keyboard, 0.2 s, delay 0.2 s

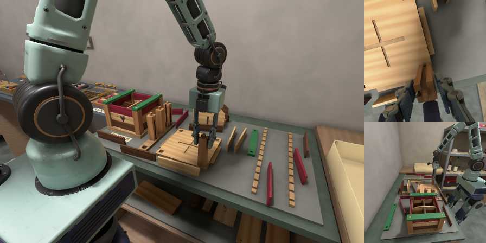R 71 359 526, -1 100 0, 90 1 -44, 38. Base. Camera 496, 0 48 88, 100 1 0

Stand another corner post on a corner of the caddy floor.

> r4
